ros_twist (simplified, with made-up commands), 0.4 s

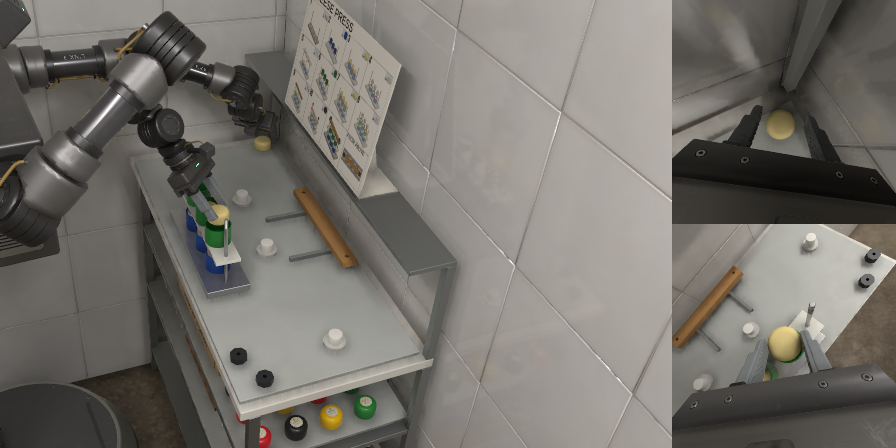R 464 -170 192, 42 -41 -81, -70 -72 0, 46. L 777 276 72, 48 49 -73, 72 -70 0, 59. Base. Camera -50 -1458 1219, 43 67 -60, 88 -47 9

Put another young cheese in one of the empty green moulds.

right_twist: {linear: {x: 0.002, y: 0.002, z: -0.056}, angular: {x: 0.00, y: 0.00, z: 0.00}}
right_gripper: {position: 0.044}
left_twist: {linear: {x: -0.001, y: -0.003, z: -0.059}, angular: {x: 0.00, y: 0.00, z: 0.00}}
left_gripper: {position: 0.059}
cmd_vel: {linear: {x: 0.000, y: 0.000}, angular: {z: 0.000}}
